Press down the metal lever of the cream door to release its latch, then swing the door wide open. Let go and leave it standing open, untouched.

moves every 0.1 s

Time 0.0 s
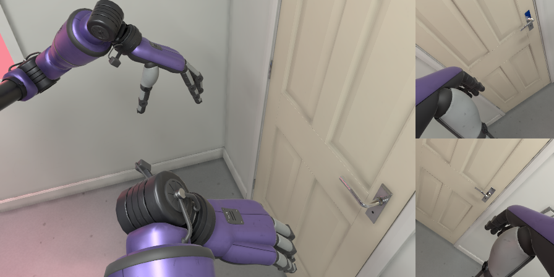C543 R512674336500600500595500530168t526482716i537682718m507683719r478684713l451681680e485630207 L466669475500600500405500469168t526519716i537317718m507317719r478316713l451319680e338659507

R499499499 L499499499t500499500i500501500m500501500r500501500l500501500
R499498498 L500499498t500491501i500509501m500509500r500509500l500506504
R500496495 L502499497t500487501i500514501m500512500r500512500l500508504
R502493489 L506499493t500485501i500514500m500512500r500512500
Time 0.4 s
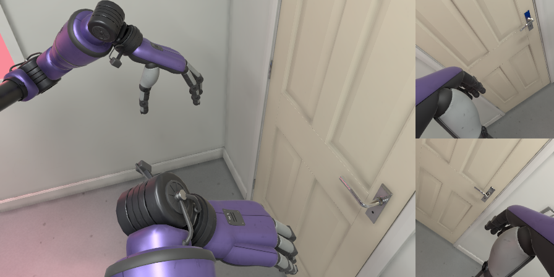C543 R513673335500600500595500531168t526481716i537682718m507683719r478684713l451681680e485630206 L467669474499600500405500469153t527507717i537330720m507327719r478326713l451326683e339660507

R504490482 L511499489t500487500i500512500m500512500r500512500
R506487476 L516500484501500499500t500487500i500512500m500512500r500512500l500501501
R508485472 L520501480t500487500i500513500m500512500r500512500l500502501
R508485472 L524501476501500498500t500487500i500512500m500512500r500512500l500504502
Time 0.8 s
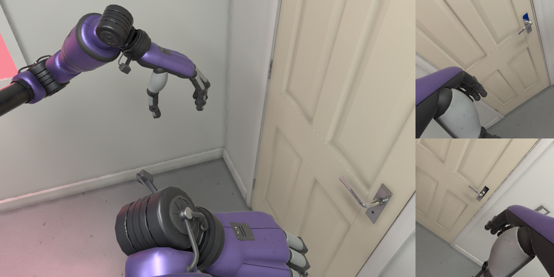C543 R516668326501600500595499531168t526481716i537682718m507683719r478684713l451681680e483630197 L473669468500600500405500469124t527492718i537345719m507341719r478340713l451328685e348661504

R507486476e497498485 L528501472501500497500t500488500i500512500m500512500r500512500l500506503
R504489483 L532502469502501495500t500490500i500512500m500512500r500512500
R502493489 L534502467502501494500t500491500i500512500m500512500r500512500l501508503
R500497494 L535502466502500492500t500491500i500512500m500512500r500512500l501511504
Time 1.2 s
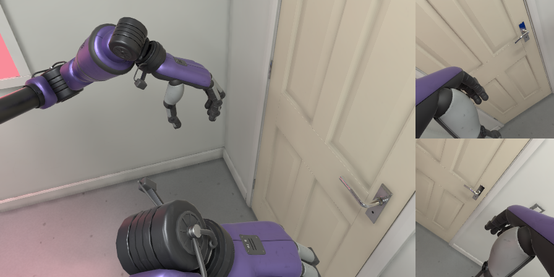C543 R518664318500600501595500531168t526481716i537682718m507683719r478684713l451681680e482628190 L490671454505600503405506469091t527477718i536362719m507358719r478358713l452340690e362662497

L536502466503500491500t500491500i500512500m500512500r500512500l500512503
L535503466503501490500t500492500i500510500m500512500r500512500l499512500e528511481
L535504466503501489500t500492500i500505500m500505500r500505500l499507499e524513482
L535504467503500487500t500492500i500502500m500505500r500505500e522517481
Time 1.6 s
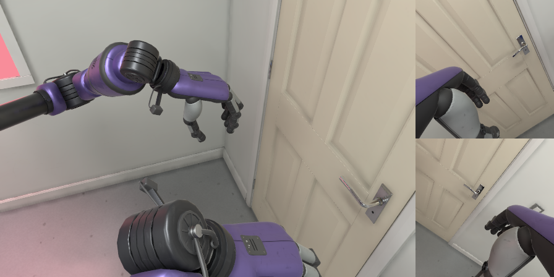C543 R518664317500600500595500530168t526481716i537682718m507683719r478684713l451681680e482628190 L505672442516599507406517470070t527468718i536373719m507370719r478370713l452355692e375665490

L535504467503501486500t500500499i500502500m500501500r500503500l500508499e520519481
L535505467504501485500t500493499i500507499m500505499l500515500
L536506468504501484500t500501500i500501500m500501500l500505500
L536507468504501483500t500492500i500503500m500502500l500506500
